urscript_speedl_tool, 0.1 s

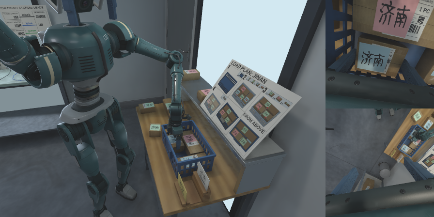R -164 54 492, 0 100 0, 51 0 86, 110. L 70 716 780, 1 100 1, 25 1 -97, 103. Base. Camera 775, 0 54 84, 100 0 0

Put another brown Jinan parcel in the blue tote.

speedl(in_tool([0.000, 0.000, 0.000, 0.00, 0.00, 0.00]), a=5) # right
rq_move(0) # right
speedl(in_tool([-0.005, 0.001, 0.005, 0.00, 0.00, 0.00]), a=5) # left
rq_move(46) # left
set_base([0.000, 0.000, 0.00])
